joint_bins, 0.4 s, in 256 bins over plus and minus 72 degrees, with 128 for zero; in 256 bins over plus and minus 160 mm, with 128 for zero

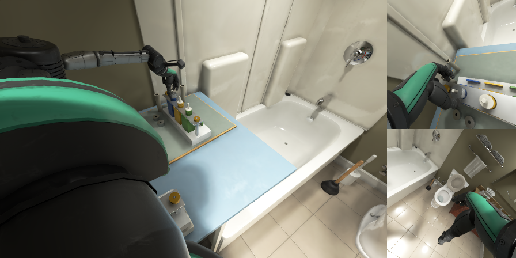R joints 97 72 -42 93 81 -107 16, 423 -421 512, 0 0 -100, 100 0 0, 96, tips 15 -12 123, 21 106 124, 4 106 125, -13 107 122, -28 104 102. L joints 39 97 -52 84 78 -44 32, 426 654 168, -1 0 -100, -83 -56 1, 56, tips 17 -7 125, 24 -78 125, 6 -78 125, -10 -40 66, -21 -39 60. Torso joints 352. Base. Head 50 42. Camera 68 63 555, 46 57 -69, 76 -65 -3

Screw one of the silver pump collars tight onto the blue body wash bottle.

128 128 128 128 128 128 128 255 128 128 128 128 128 128 128 128 128 128 128 128 128 128 128 130 121 131 118 128 125 120 116 127 124 127 128 128 128 128 128 128 128 128 128 128 128 128 128 128 128 128 128 128
